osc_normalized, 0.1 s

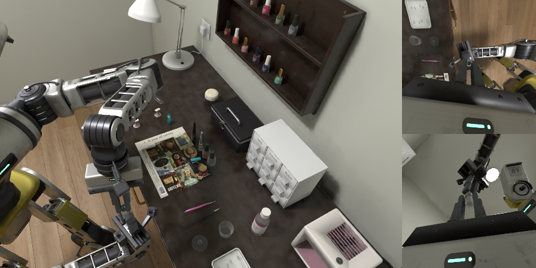R 380 50 242, 0 0 100, -88 48 0, 19. L 378 51 283, 13 -23 -97, -87 -50 0, 10. Camera 612 -190 889, -16 64 -75, 95 30 5

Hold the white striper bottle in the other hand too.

[0.000, 0.000, 0.000, 0.000, 0.000, 0.000, 1.00, 0.000, 0.000, 0.000, 0.000, 0.000, 0.000, 0.99]
